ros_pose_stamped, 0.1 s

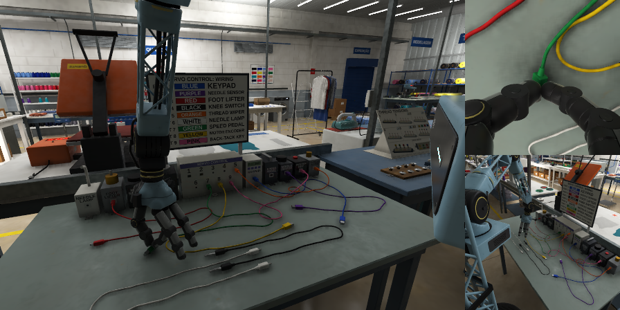R 710 147 37, -5 14 -99, -94 -33 0, 0, tips 0 -13 175, 30 110 168, 0 8 177, -30 110 168. Camera 196 412 451, 61 -73 -30, -77 -64 -1
pose: {position: {x: 0.7099, y: 0.1470, z: 0.0374}, orientation: {x: -0.814, y: 0.577, z: 0.060, w: 0.045}}
gripper: {position: 0.0000}
thumb: {thumb_x: 0.0000, thumb_y: -0.0133, thumb_z: 0.1746}
index: {index_x: 0.0303, index_y: 0.1098, index_z: 0.1679}
middle: {middle_x: 0.0000, middle_y: 0.0078, middle_z: 0.1770}
ring: {ring_x: -0.0303, ring_y: 0.1098, ring_z: 0.1679}

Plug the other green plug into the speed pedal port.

pose: {position: {x: 0.7061, y: 0.1459, z: 0.0362}, orientation: {x: -0.813, y: 0.576, z: 0.064, w: 0.046}}
gripper: {position: 0.0006}
thumb: {thumb_x: 0.0000, thumb_y: -0.0093, thumb_z: 0.1736}
index: {index_x: 0.0303, index_y: 0.1118, index_z: 0.1669}
middle: {middle_x: 0.0000, middle_y: 0.0029, middle_z: 0.1750}
ring: {ring_x: -0.0303, ring_y: 0.1118, ring_z: 0.1669}
